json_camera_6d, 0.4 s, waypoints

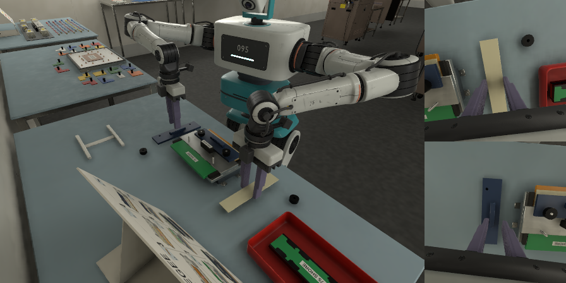R -142 -72 941, 1 81 59, 54 49 -68, 32. L 109 133 700, -1 81 59, 60 47 -64, 39. Base. Camera 1404, 0 -81 -59
{"right": {"position": [-0.142, -0.072, 0.941], "rotation": [0.842, -0.321, 0.433, 0.539, 0.490, -0.685], "gripper": 0.032}, "left": {"position": [0.109, 0.133, 0.700], "rotation": [0.798, -0.352, 0.490, 0.603, 0.473, -0.642], "gripper": 0.039}, "base": [0.000, 0.000, 0.000]}

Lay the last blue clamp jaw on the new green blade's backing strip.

{"right": {"position": [-0.138, -0.078, 0.955], "rotation": [0.803, -0.354, 0.480, 0.596, 0.471, -0.650], "gripper": 0.032}, "left": {"position": [0.109, 0.133, 0.700], "rotation": [0.798, -0.352, 0.490, 0.603, 0.472, -0.643], "gripper": 0.033}, "base": [0.000, 0.000, 0.000]}
